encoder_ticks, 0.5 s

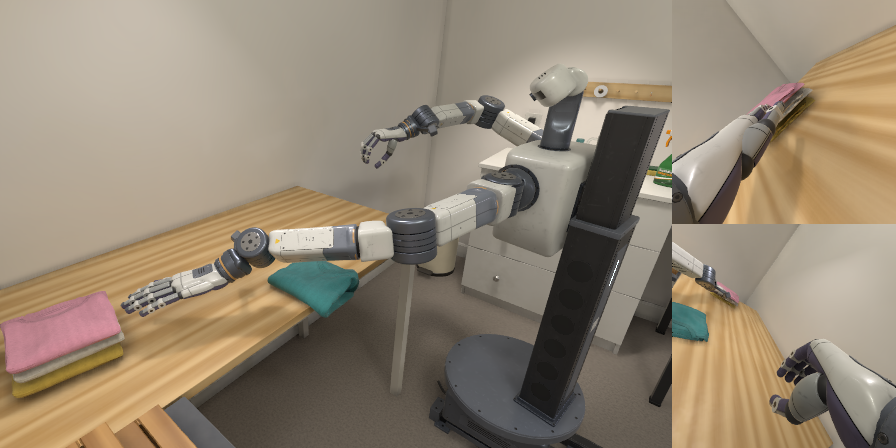R joints 112 5 -92 92 -106 30 -138, 482 261 987, 19 44 -88, 34 81 48, 27, tips 15 26 124, 21 67 125, 4 68 126, -12 68 122, -27 70 109. L joints 92 93 -102 52 47 -35 60, 364 950 798, 12 38 -91, -29 -87 -40, 29, tips 55 -104 74, 27 -143 97, 5 -153 102, -17 -145 97, -40 -122 86. Torso joints 483. Base. Camera -340 1115 1315, 69 -59 -42, -65 -76 1
3317,2103,998,3097,843,2389,473,27,15,26,124,21,67,125,4,68,126,-12,68,122,-27,70,109,3089,3108,885,2644,2577,1647,2729,29,55,-104,74,27,-143,97,5,-153,102,-17,-145,97,-40,-122,86,483,0,0,2048

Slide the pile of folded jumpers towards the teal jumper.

3332,2102,1009,3084,883,2398,444,26,15,26,124,21,68,125,4,68,125,-12,68,122,-28,69,109,3164,3110,825,2642,2578,1643,2715,29,55,-104,74,27,-143,97,5,-153,102,-17,-145,97,-40,-122,86,469,0,0,2048
